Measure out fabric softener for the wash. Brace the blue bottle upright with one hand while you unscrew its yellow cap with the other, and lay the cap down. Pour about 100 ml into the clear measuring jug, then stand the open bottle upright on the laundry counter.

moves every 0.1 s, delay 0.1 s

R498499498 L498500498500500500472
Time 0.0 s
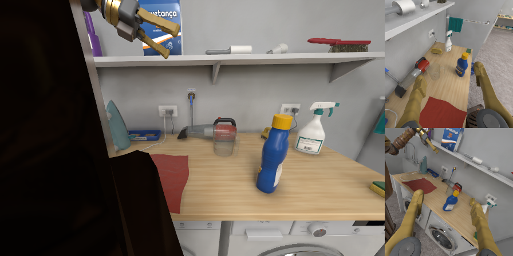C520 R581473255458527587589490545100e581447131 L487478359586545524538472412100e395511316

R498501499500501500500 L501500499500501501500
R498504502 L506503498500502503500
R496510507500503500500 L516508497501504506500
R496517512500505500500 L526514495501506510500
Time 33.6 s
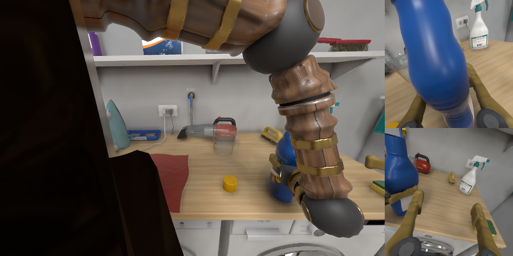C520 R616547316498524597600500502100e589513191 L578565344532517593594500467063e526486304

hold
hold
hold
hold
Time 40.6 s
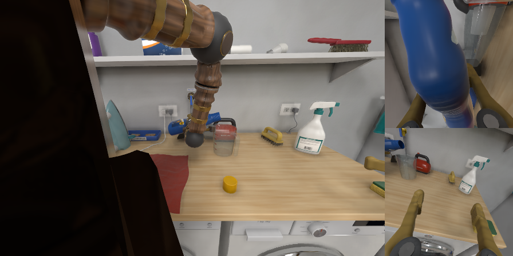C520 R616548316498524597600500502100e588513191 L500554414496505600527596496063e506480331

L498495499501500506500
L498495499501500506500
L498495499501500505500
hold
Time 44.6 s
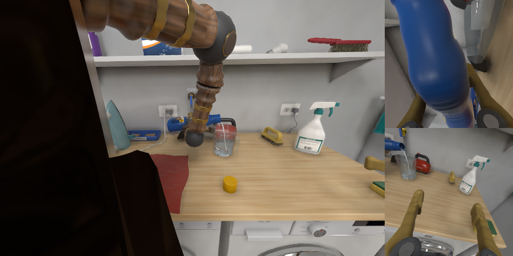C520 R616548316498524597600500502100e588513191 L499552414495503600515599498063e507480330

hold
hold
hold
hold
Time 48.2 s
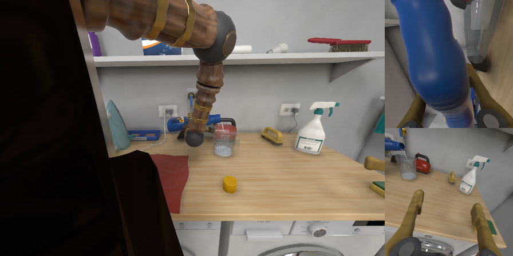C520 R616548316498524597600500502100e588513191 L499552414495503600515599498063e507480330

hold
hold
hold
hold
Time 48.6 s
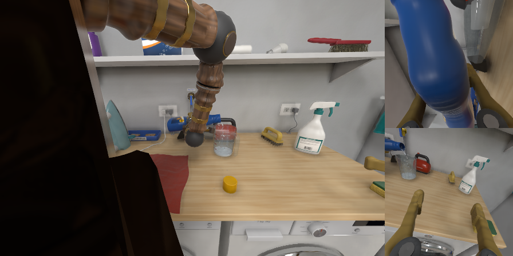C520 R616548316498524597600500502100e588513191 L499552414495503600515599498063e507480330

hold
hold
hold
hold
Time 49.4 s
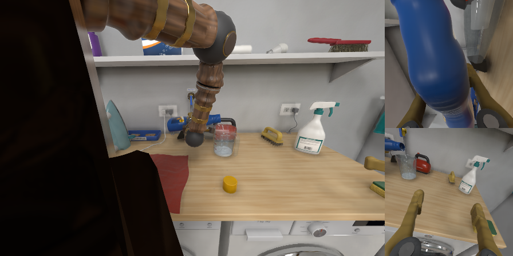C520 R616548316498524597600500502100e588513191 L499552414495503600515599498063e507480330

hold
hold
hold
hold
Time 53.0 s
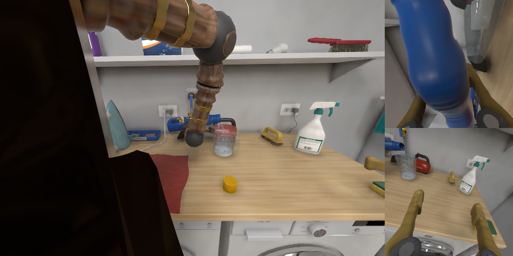C520 R616548316498524597600500502100e588513191 L499552414495503600515599498063e507480330

hold
hold
hold
hold
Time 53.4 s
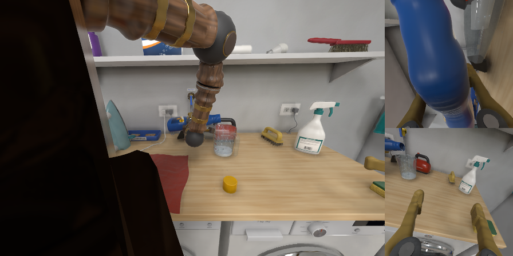C520 R616548316498524597600500502100e588513191 L499552414495503600515599498063e507480330

hold
hold
hold
hold
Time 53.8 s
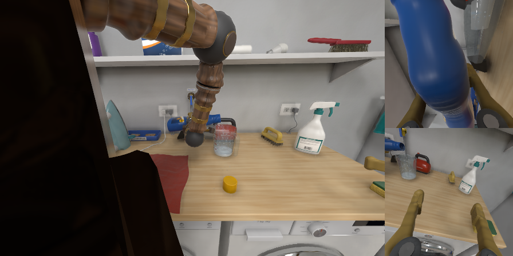C520 R616548316498524597600500502100e588513191 L499552414495503600515599498063e507480330

L498498498500500498500
L499499498500500495500
L499502498499500489500e498508502
L499504498498500485500
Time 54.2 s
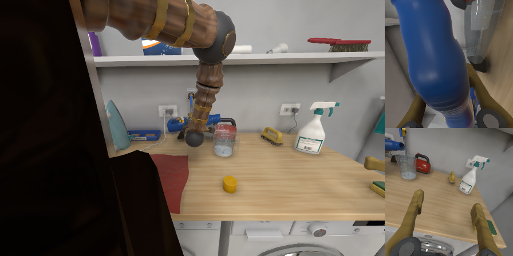C520 R616548316498524597600500502100e588513191 L499553414495503600517598498063e507480330

L499506498498500481500
L499506498498500479500
L499506497497500478500
L500505495497500478500
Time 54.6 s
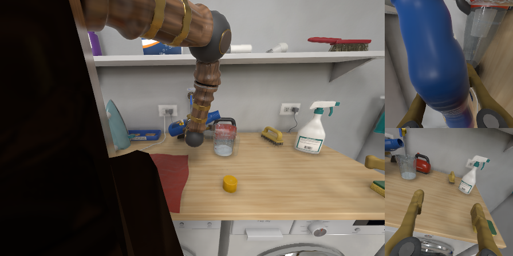C520 R616547316499524597600500501100e589513191 L500554414496506600537593495063e504479332

L502503490497501478500
L504502485497501478500e496500503
L506501479496502477500e499499501
L508500475496503477500
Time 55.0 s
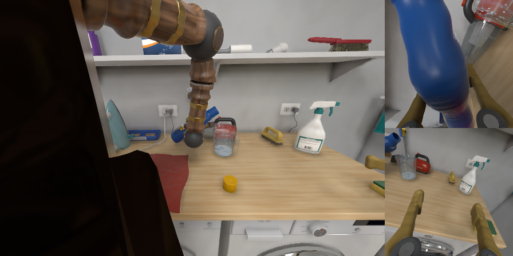C520 R616547316498524597600500502100e589513191 L501557412499511599559580492063e501477335

L509500473496503478500
L509500473496503478500
L509500473495503478500
L509500473495503478500e491500506
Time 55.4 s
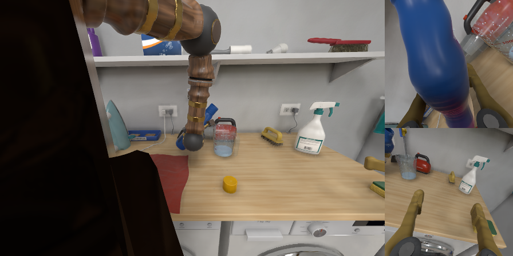C520 R616548316498524597600500502100e588513191 L504558406505515599576564487063e500475336

L510500472496503477500e483502511
L510500472496503477500e479505513
L510499472496503477500e475508515
L510499473496504477500e477511513
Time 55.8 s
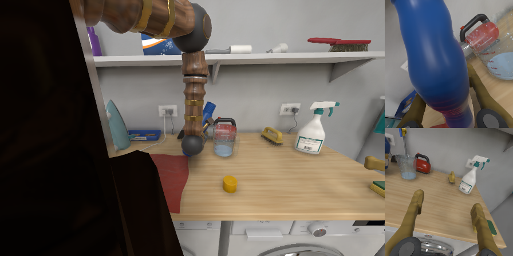C520 R616548316498524597600500502100e588513191 L508559396514518597590538480063e494473339

L510499474496504478500e475515513
L509501475496503479500e478516511
L507503479497503482500e483518508
L505505483497502487500e490520505
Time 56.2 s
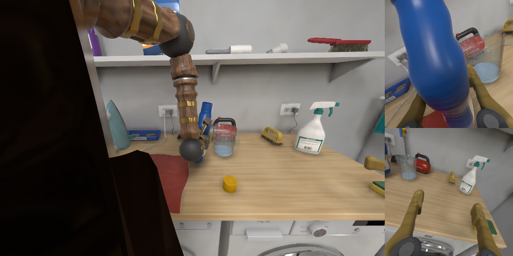C520 R616548316498524597600500502100e588513191 L512560388522518596596514476063e484475344

L502509489499501492500e495520502
L501511494e499522500
L499510497e499519500
L499507498e498516500
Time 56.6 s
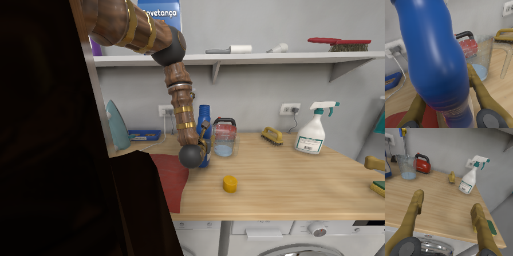C520 R616548316499524597600500502100e589513191 L513563385525517595597502474063e480481346

L498503498e501511499
Le505506498
L498499498499501500500
hold
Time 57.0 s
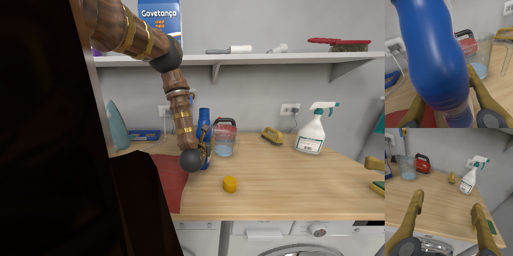C520 R616548316498524597600500502100e588513191 L513565385525517595597501474063e478484346

hold
hold
L499497498500500501500
hold
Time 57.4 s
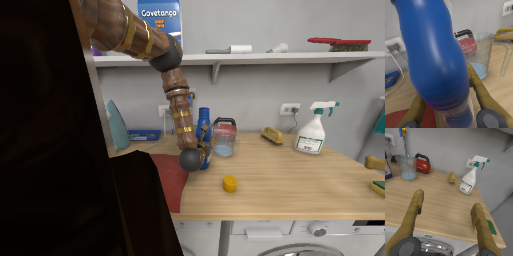C520 R616547316498524597600500502100e589513191 L513565385526517595596501474063e478484347

hold
hold
L498498499500500499537
hold
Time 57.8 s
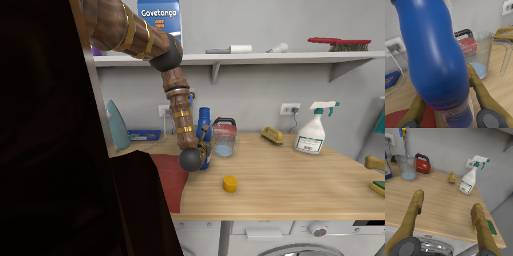C520 R616547316498524597600500502100e589513191 L513565384526517595596501474063e478483346

hold
hold
L498500499
L497499494e502506499
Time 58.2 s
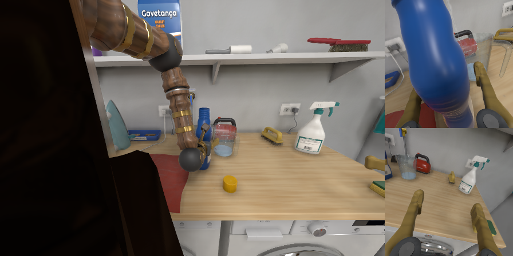C520 R616547316499524597600500502100e589513192 L514565385526517595596500474100e478483347

L495498488e495509501
L492496477e488510503
L488492466e485513503
L488489453500499500500e487516502
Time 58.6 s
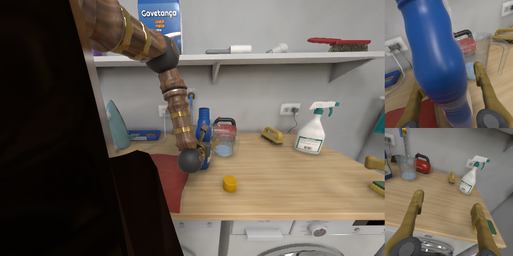C520 R616547316498524597600500502100e589513192 L513564382526517595596501474100e474485348

L489486444501498500500
R498497498 L493487447501498500500
L497489455501497500500e532506491
L501494462500497500500e568490478
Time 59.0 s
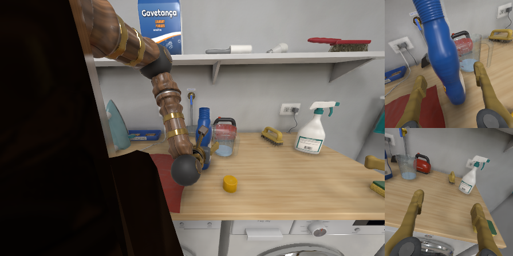C520 R616547316498524597600500502100e589513192 L510561366524517595597501475100e471489348

L502494470501497500500e585480468
L504492476501496500500e573482468
L503492484e547486477
Le523494487
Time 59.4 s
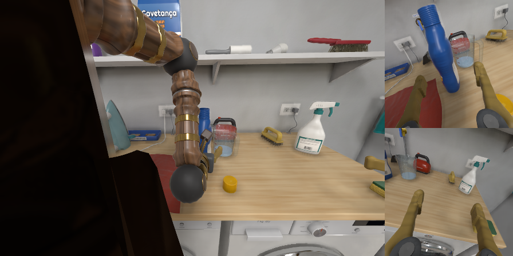C520 R616548316498524597600500502100e588513192 L511560355522518596597501478100e490486341

hold
hold
hold
hold
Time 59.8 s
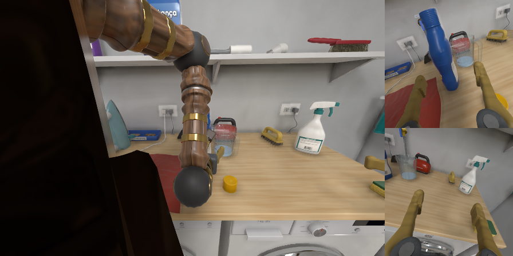C520 R616547316498524597600500502100e589513192 L511559353520518596598501480100e495485339

hold
hold
hold
L498496499
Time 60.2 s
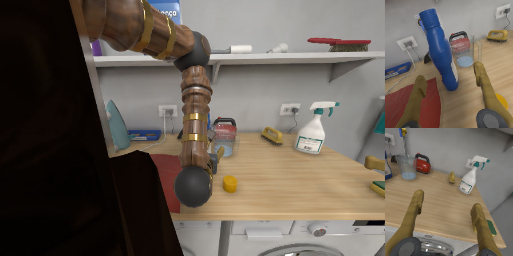C520 R616548316498524597600500502100e589513192 L511559353520518596598501480100e495485339

hold
hold
hold
L498497500
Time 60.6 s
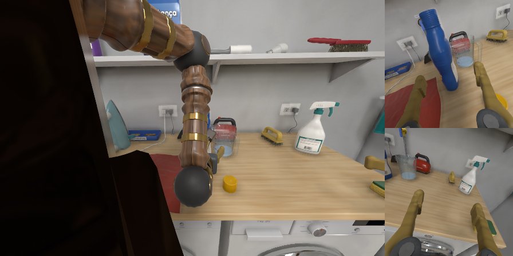C520 R616548316498524597600500502100e589513192 L511558353520518596598501480100e495485339

hold
hold
hold
hold
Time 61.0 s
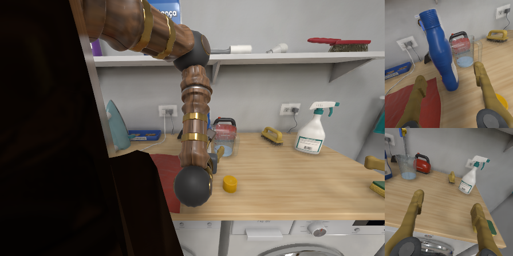C520 R616548316498524597600500502100e589513192 L511558353520518596598501480100e495485339

hold
hold
hold
hold
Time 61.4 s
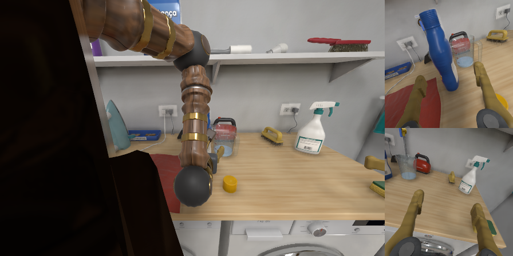C520 R616548316498524597600500502100e589513192 L511558353520518596598501480100e495485339

hold
hold
hold
hold
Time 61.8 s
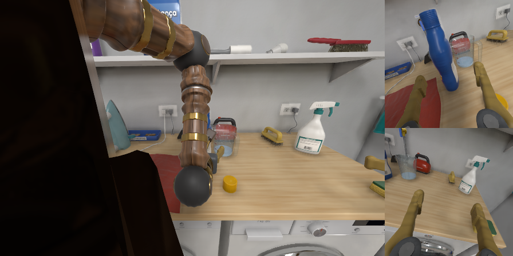C520 R616548316498524597600500502100e589513192 L511558353520518596598501480100e495485339

done
